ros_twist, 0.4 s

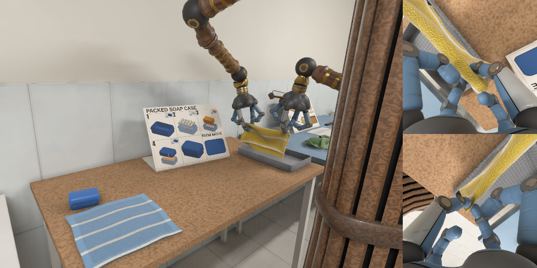R 445 187 1018, 12 13 -98, 78 -62 1, 2, tips 0 -10 179, 34 0 132, 2 12 179, -34 0 132. L 569 350 983, -19 -26 -95, -79 61 -1, 3, tips 0 11 179, 34 0 132, -2 -11 178, -34 0 132. Base. Camera -703 413 1292, 95 14 -27, 16 -99 4

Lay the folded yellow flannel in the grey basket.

right_twist: {linear: {x: 0.012, y: -0.004, z: -0.004}, angular: {x: 0.00, y: 0.01, z: -0.05}}
right_gripper: {position: 0.000}
right_thumb: {thumb_x: 0.000, thumb_y: 0.000, thumb_z: 0.000}
right_index: {index_x: 0.000, index_y: 0.000, index_z: 0.000}
right_middle: {middle_x: 0.000, middle_y: 0.000, middle_z: 0.000}
right_ring: {ring_x: 0.000, ring_y: 0.000, ring_z: 0.000}
left_twist: {linear: {x: 0.028, y: -0.012, z: -0.005}, angular: {x: 0.00, y: 0.00, z: -0.07}}
left_gripper: {position: 0.000}
left_thumb: {thumb_x: 0.000, thumb_y: 0.000, thumb_z: 0.000}
left_index: {index_x: 0.000, index_y: 0.000, index_z: 0.000}
left_middle: {middle_x: 0.000, middle_y: 0.000, middle_z: 0.000}
left_ring: {ring_x: 0.000, ring_y: 0.000, ring_z: 0.000}
cmd_vel: {linear: {x: 0.000, y: 0.000}, angular: {z: 0.000}}
